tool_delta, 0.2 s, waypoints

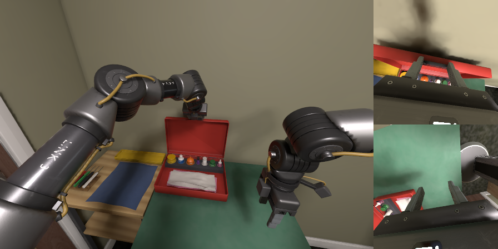R 240 417 254, -1 100 0, -15 0 -99, 60. L 49 295 676, 11 71 70, 99 0 -15, 60. Base. Camera 610, 0 45 89, 100 0 0

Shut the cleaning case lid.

R500500500 L499500499500500500494 B500500500
